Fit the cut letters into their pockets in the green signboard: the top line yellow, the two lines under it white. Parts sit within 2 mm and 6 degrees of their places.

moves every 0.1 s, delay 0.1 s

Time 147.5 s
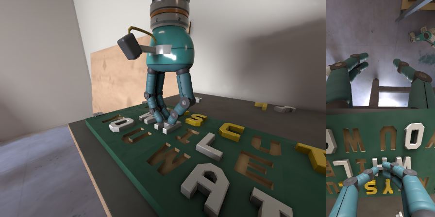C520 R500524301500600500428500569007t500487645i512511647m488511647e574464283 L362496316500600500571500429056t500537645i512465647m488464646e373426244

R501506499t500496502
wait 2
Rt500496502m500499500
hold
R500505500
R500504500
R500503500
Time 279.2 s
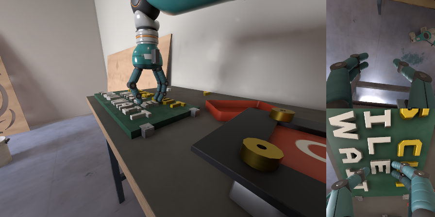C520 R488525338500600501578500563050t500466645i512533647m488533646e546468289 L363498321500600500571500429056t500537645i512465647m488464646e374429248

hold
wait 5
Rt500508500i500492500m500492500
R500499500t500512500i500488500m500488500
R500498500t500512500i500488500m500488500
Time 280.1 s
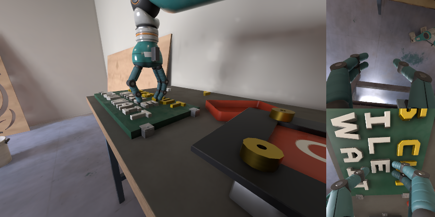C520 R488524338500600501578500563049t500467645i512532647m488532646e546468289 L363498321500600500571500429056t500537645i512465647m488464646e374429248

R500498500500499500500t500503499i500497499m500498499
Rt500511497i500491498m500491498
Rt500502500i500498500m500498500
R500500501t500511497i500491498m500491498
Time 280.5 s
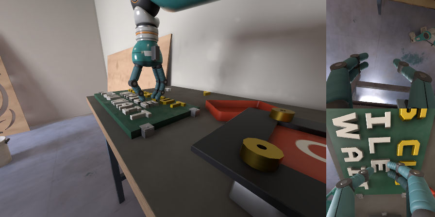C520 R488524338500600501577500563028t500477644i512522646m488523646e546468289 L363498321500600500571500429056t500537645i512465647m488464646e374429248

Rt500498502i500500501m500500501
Rt500504499i500496499m500497499
R499501500t500495502i500503501m500502501
R499502500t500497501m500502501
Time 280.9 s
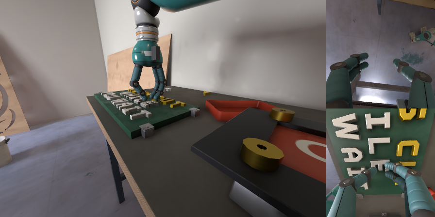C520 R488524338500600501578500563018t500483644i512517646m488518646e546468289 L363498321500600500571500429056t500537645i512465647m488464646e374429248

R500502500
R500503500
R500505500
R500510500
